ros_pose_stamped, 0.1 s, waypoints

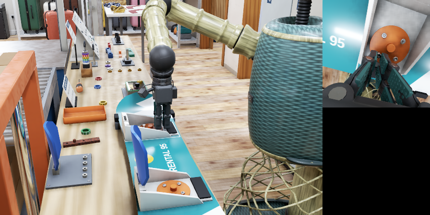R 539 125 80, 0 -1 -100, 17 -99 0, 9. Base. Camera 570 1203 600, -2 -92 -39, -100 2 0
pose: {position: {x: 0.5387, y: 0.1247, z: 0.0801}, orientation: {x: 0.996, y: 0.086, z: -0.002, w: 0.003}}
gripper: {position: 0.0094}
base: {forward: 0.0000, left: 0.0000, turn_left: 0.000}

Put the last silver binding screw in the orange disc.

pose: {position: {x: 0.5388, y: 0.1245, z: 0.0779}, orientation: {x: 0.996, y: 0.084, z: -0.006, w: 0.003}}
gripper: {position: 0.0000}
base: {forward: 0.0004, left: 0.0000, turn_left: 0.000}
